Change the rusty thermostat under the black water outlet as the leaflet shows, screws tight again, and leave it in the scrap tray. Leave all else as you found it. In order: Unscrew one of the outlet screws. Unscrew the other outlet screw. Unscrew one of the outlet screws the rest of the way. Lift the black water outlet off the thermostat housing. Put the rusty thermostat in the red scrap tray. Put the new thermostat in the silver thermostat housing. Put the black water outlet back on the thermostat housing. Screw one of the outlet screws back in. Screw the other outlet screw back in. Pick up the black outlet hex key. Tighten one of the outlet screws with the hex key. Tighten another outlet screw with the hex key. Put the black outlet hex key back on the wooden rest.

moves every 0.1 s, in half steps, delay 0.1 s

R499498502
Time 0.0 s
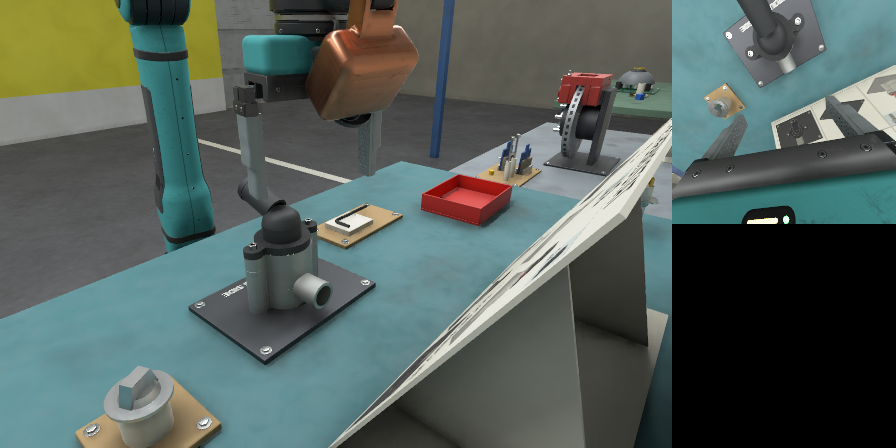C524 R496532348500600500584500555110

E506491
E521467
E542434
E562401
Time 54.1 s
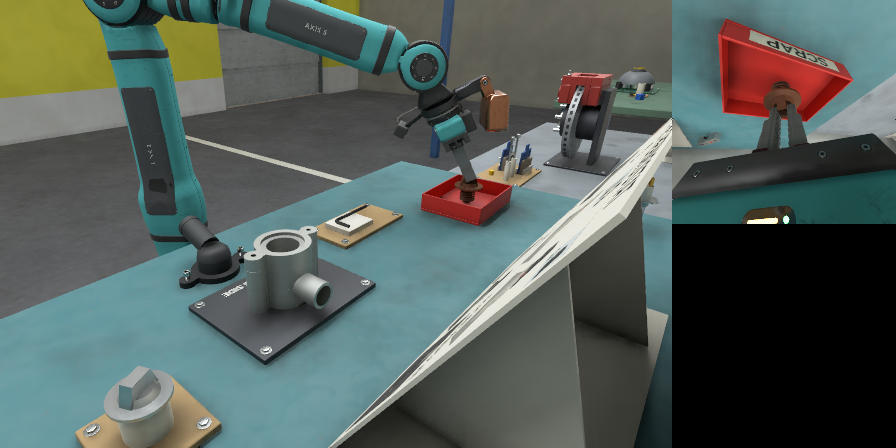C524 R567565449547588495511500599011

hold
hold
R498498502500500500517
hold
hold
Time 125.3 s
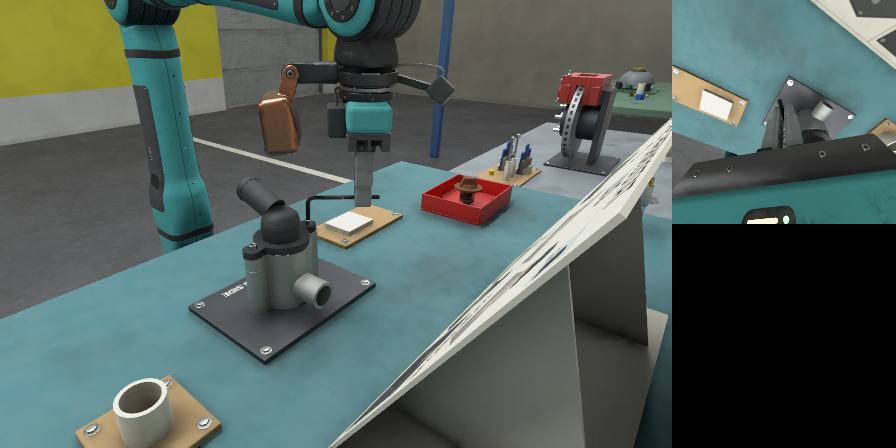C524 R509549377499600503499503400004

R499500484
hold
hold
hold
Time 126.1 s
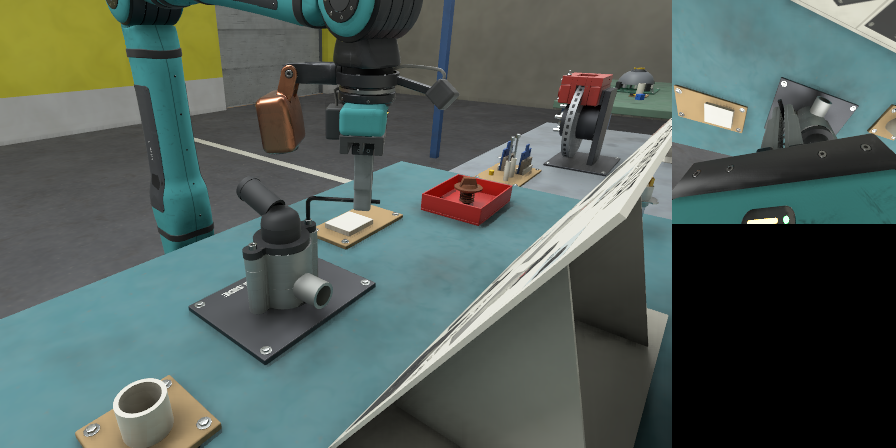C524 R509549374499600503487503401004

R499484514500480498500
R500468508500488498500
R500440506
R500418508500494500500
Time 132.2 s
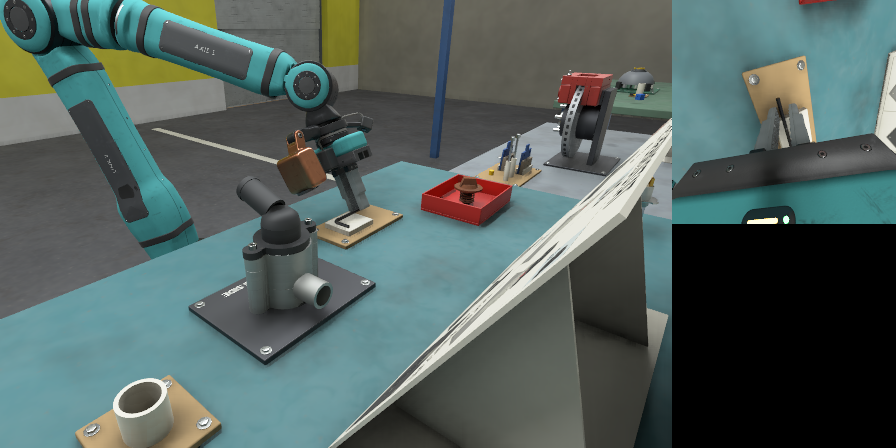C524 R512574431537589473568454442015

R473424521497486503500
R470402526495470507528
R469386528492452509500
R470378530491440512514
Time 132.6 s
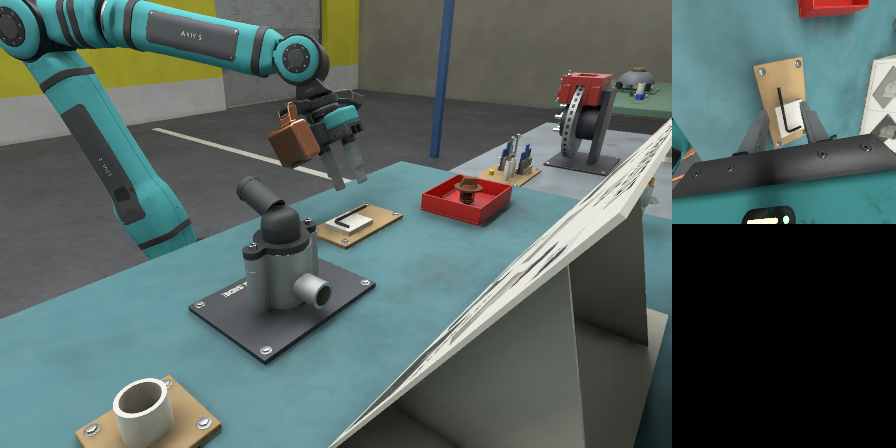C524 R508561435537589475574455450043

R472378527490434511500
R473384527489436510510
R477398523489444506500
R480416519491452504500
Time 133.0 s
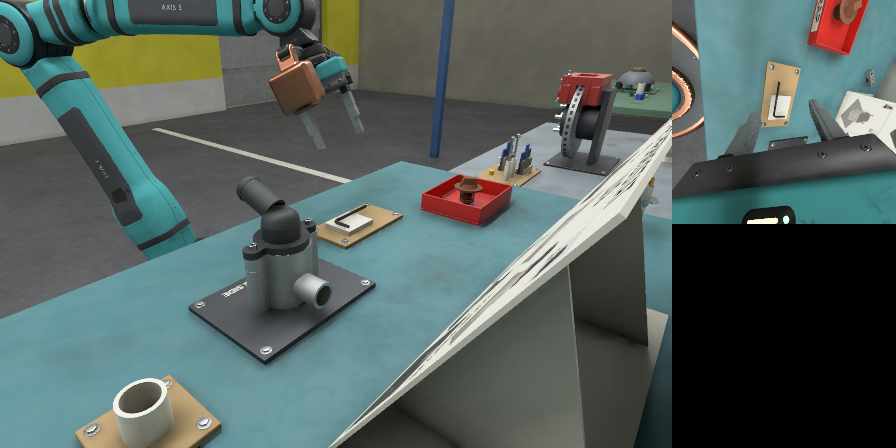C524 R503542439540590484589458482067

R486438514494466503500
R491458509496478502500
R496478506498488502500
R500490504500494500503
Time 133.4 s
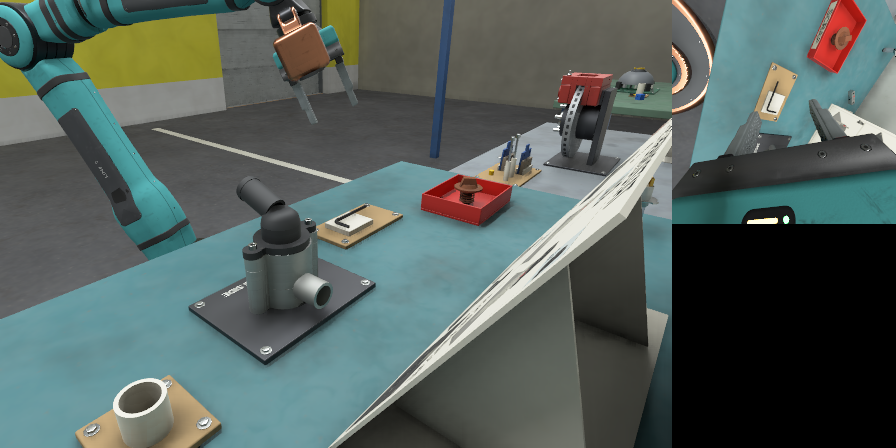C524 R500532441541591488591459501067

hold
R500498502
hold
hold
hold
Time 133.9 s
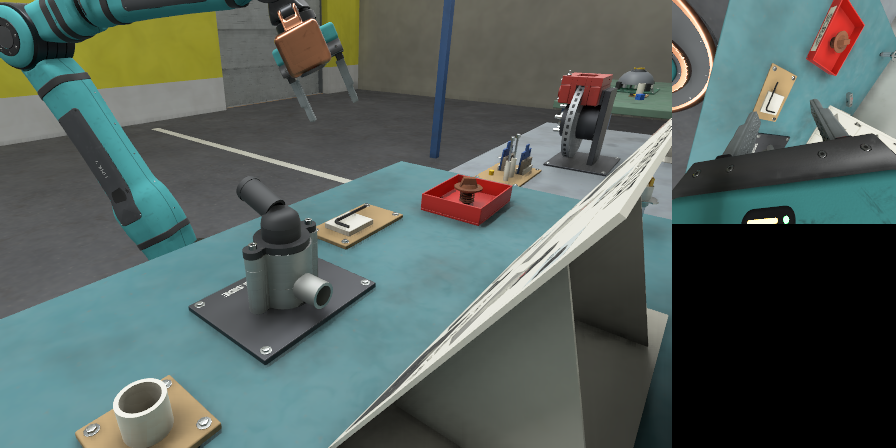C524 R500531441541591489591459502070

hold
hold
hold
R502500500
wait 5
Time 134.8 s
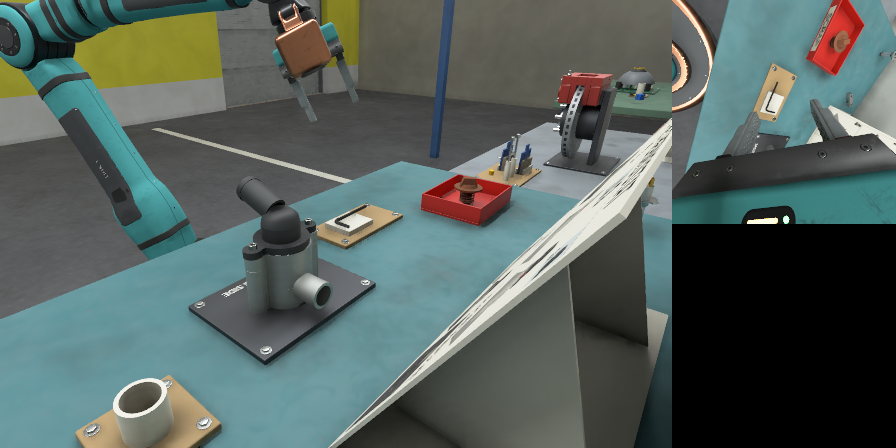C524 R500531441541591489591459502070

hold
hold
hold
hold
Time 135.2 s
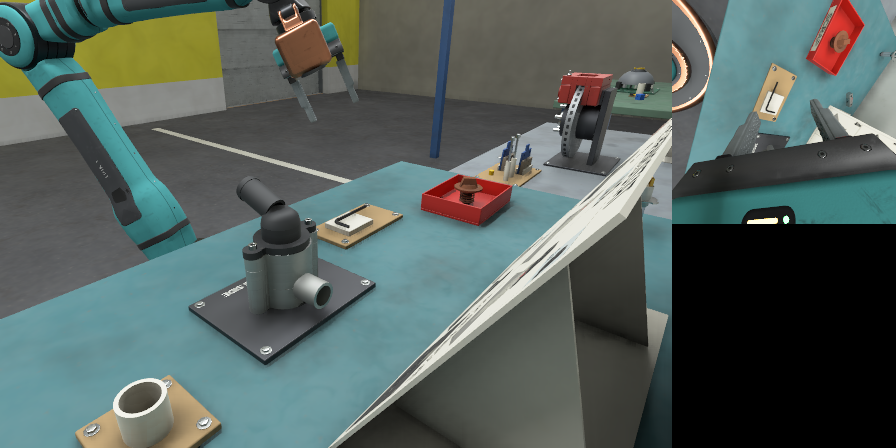C524 R500531441541591489591459502070

done
